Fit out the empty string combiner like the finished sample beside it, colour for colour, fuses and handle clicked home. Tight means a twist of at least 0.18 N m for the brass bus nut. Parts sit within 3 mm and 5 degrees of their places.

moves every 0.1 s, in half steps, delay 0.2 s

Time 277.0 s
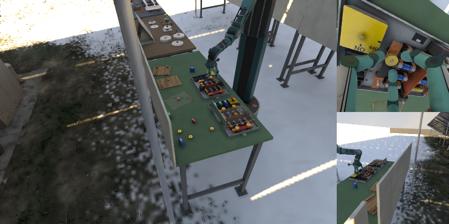C543 R573741614504599485527485405036t500474652i522513652m477513652e620665651

hold
hold
Rt500501500m501499500
Rt500505500i497498500m504498500
hold
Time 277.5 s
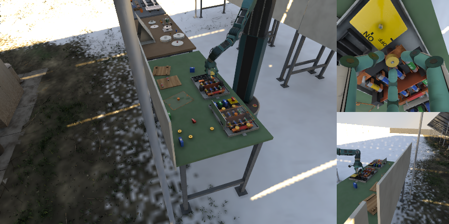C543 R573741614509599488560485421036t500473652i522513652m477513652e623668653

R500500500t500505500m504498500
Rt500505500i497498500m504498500
Rt500499500i497498501m504498500
Rt500499500i497498501
Rt500504499i498499499m502499499
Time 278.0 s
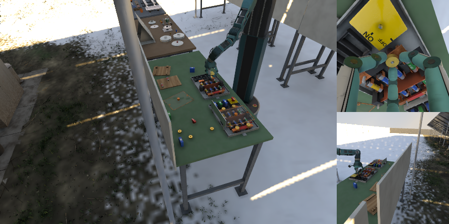C543 R573741614509599488560485421026t500479653i519511652m482511652e623668653

Rt500510497i492496496m508495496
Rt500514494i487492492m514492492
R500500500500502500500t500514494i486492492m514492492
R502500500500536500500
R502500502502580502500
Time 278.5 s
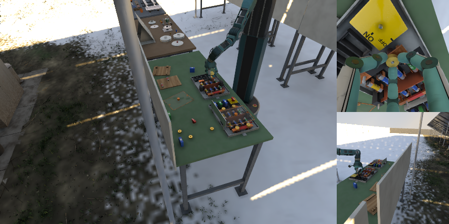C543 R573741614509599488560485421021t500480653i517510652m485509652e623668653

R504500502502608500500t500513494
R504498500500614500500
R504498500500614500500
R502498498500614500500
R502498498498614500500
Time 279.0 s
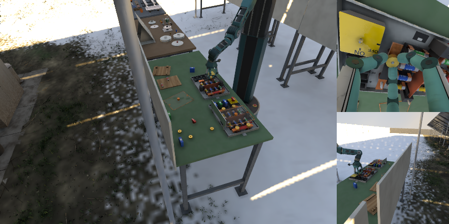C543 R573742615499599486497486401020t500481652i516509651m485509651e618663649

R502498498498614500500
R502498496498614500500
R500498496498614500500
R500498496498614500500
R500498496498614500500
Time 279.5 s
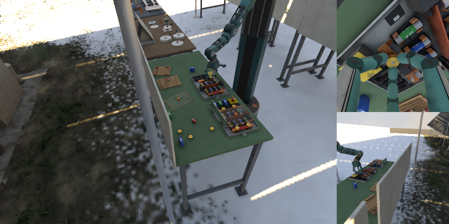C543 R573742615487599494414486451020t500481652i516509651m485509651e612659650

R500500496498614500500i487494493m515493492
R498500496498614500500
R498498498498614500500i487494494m515493492
R498498498498614502500i487494494m515493492
R498498498500612502500i487495494m515493492
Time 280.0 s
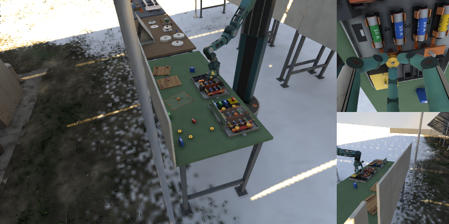C543 R573742615488599507413486547020t500481652i516509651m484509651e616666657

R498498498500612500500i487495494m515493492
R498500500500614500500i487495493m516493491
R498500500500614502500i487495493m516493491
R498500500500614502500i487495493m516493492
R498500500500612502500i487495494m516493492
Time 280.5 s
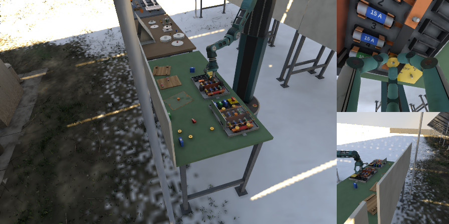C543 R573741614500599514495486599020t500482652i516509651m484509651e624673663

R498500500498578502500i487495494m515493492
Ri487496494m516493492
R502504502500508500500t500510495i487496494m515494492
Rt500505498m511494495
R502510502t500503499i490494494m512493493
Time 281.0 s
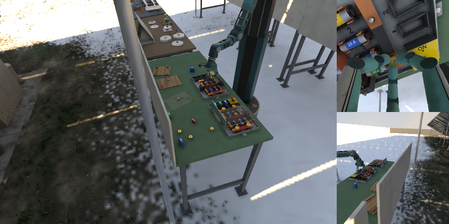C543 R572740614508599510564488576014t500487650i514508650m486508650e629676664

Ri489494494
hold
R502510502502498496500
R504506502502486498500t500500501i493496496m509495495
R504500502500470498500t500492502i501500499m500500499
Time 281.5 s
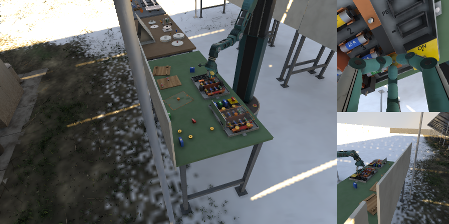C543 R572740614507599509565488575012t500489648i514508650m486508651e629676664

R504500504500442500500t500485504i508504502m492504502
R504502502496416500500t500484504i510506502m490506502
R504502502494402499500t500489502
R502500500492400499500t500496501i504502501
R500500500492400499500m499501500
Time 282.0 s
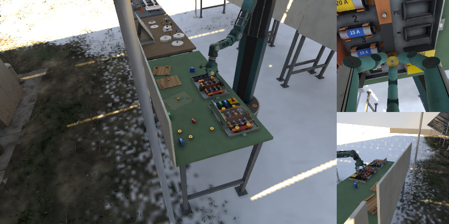C543 R572740614503599511532488594029t500476652i519511651m481511652e628676665

R500502500492400499500t500501500
R500502500492398497500
R498504502494400495500
R498506502496406496500
R500508500496414496500
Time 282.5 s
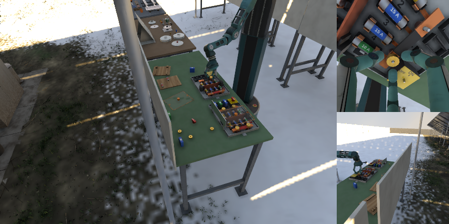C543 R573741614497600504446495584037t500473652i523513652m477513652e619671663

R500506498496430496500
R500504500498462498500
R500502502500488500500m498501501
hold
Rm497502502
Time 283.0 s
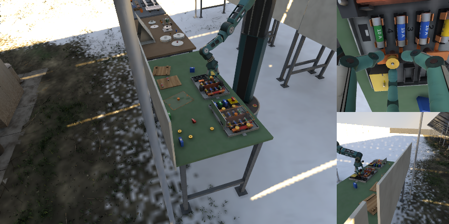C543 R573742614499600499406499534036t500473652i523513652m478512652e606657654

Rt500504500i496498500m501499501
R500502500t500505500m502499501
Rt500505500i496498500m503498501
Rt500505500i496498500m503498500
Rt500505500i496498500m504498500
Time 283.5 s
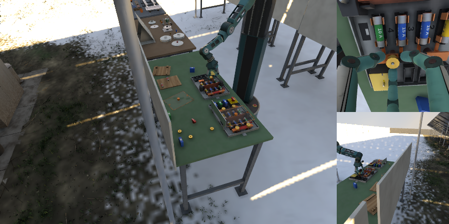C543 R573742615499600500406499533030t500476652i521512652m481511652e606657654

Rt500501499i498499499m502499499
Rt500509495i488493493m514492493
Rt500517491i478488486m523486485
R500500500500516500500t500521489i474485483m528484481
R500498500500554498500
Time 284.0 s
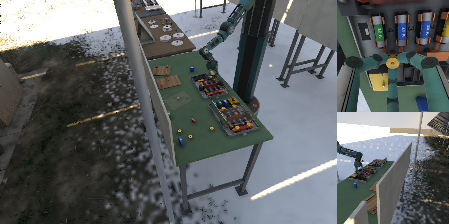C543 R573742615499600500406499533020t500482651i516509651m484509652e606657654

R500496502500588498500t500520489
R502498502500606498500i476486484
R502498502500610500500t500523487i473484481m529483478
R502498502500610500500t500526484i470482476m532481474
R502498502500612502500t500528482i467481473m535480470
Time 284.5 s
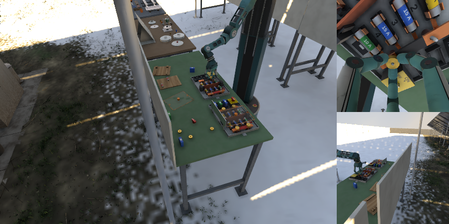C543 R573742615500600501443500582018t500482651i515509651m485509651e615668662

R502496502500612502500t500529482i466480472
R502496500500612502500
R502496500500608502500i466480472
R500496500500598502500
R498496500500564502500
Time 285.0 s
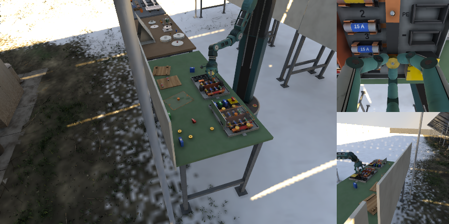C543 R573742615501600501537499593018t500482651i515509651m485508651e631678670

Rt500529481i464479470m530482475
Ri464478469m531482474
hold
Rt500523487i471482479m525485481
R498498502502502502500t500508496i489493495m510494495
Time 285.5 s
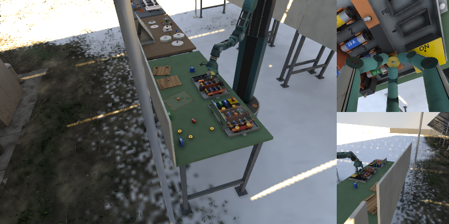C543 R573742614501600500568500574018t500482651i516509651m487507650e635680670

Rt500499500i501500500m501500500
Rt500499500i501501500m500500499
Rt500498500i502501500m500500499
Rt500498500i502501500m500500499
Rt500497500i503502500m499501500
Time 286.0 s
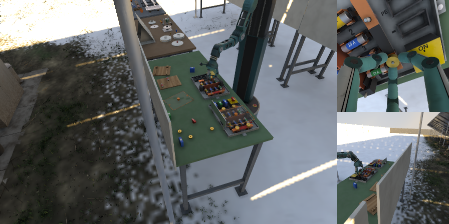C543 R573742615500600500568500573023t500480652i518510652m484509651e635680670

Ri502501500
Rt500500499m499500499
Rt500501500
R500496500
R502474498500498500500
R505446491500494500500
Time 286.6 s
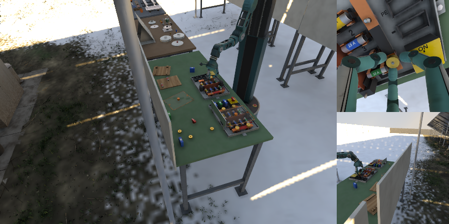C543 R573742615500600500568500573027t500478651i520512652m483510650e635680670

R514420469500484502500t500499500i501501500m498501501
R520408450498476504500t500498501m496502502
R520420448498476504500t500497501
R515440459500484504500i501501500m497502501
R509468477500492502500
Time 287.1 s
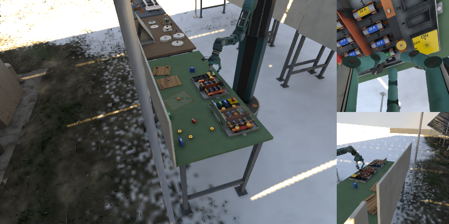C543 R576725608498600499559502581030t500477652i521512652m480511651e635679668

Rt500499500
hold
hold
hold
hold
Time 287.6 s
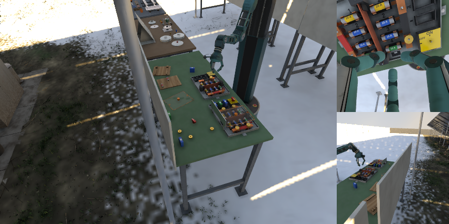C543 R577719603496600499554503584034t500475652i522513652m478513652e634678664

B503500506
B509500517
B517500531
R498502496 B524501544
B529501555
R501504492 B534502564
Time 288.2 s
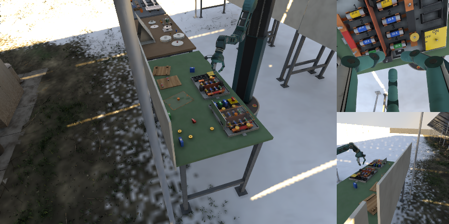C543 R580718598496600498551503586034t500474652i522513652m478513652e633678660

B538502570
B541503576
B542503579
B543503580
B543503578
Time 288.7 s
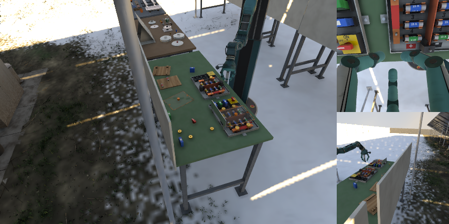C543 R596719564497600498529503596034t500474652i522513652m478513652e634678638

B541503576
B538503571
R502498502 B534502562
B529502552
B523501542
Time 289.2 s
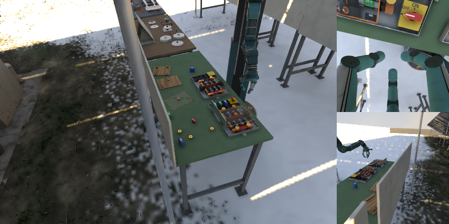C543 R626719530498600497501503600034t500474652i522513652m478513652e642678612

R498498504 B517501531
B510501517
R496498504 B505501505
B505501492
B512500480
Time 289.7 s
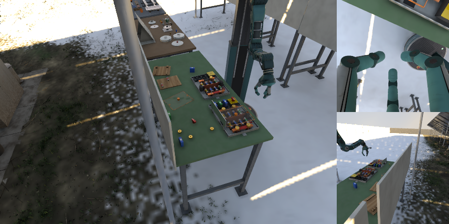C543 R644719516498600497488503599034t500474652i522513652m478513652e648678600

B522500468
B530499457
R497506490 B537499446
B543498436
R496500500 B549497429
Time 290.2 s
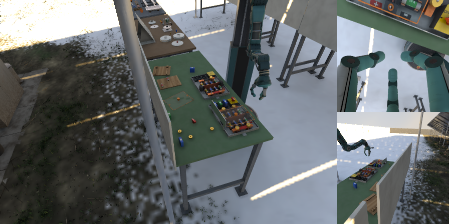C543 R632718511498600496495504600034t500474652i522513652m478513652e643678592

B553497422
R496500502 B556496419
B557495416
B558495414
B558495417
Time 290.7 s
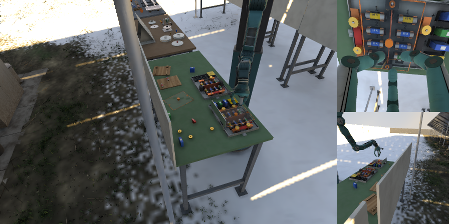C543 R592719495497600497520503598034t500474652i522513652m478513652e622678572

B557495419
B553495424
B549496431
B544497440
B538497449
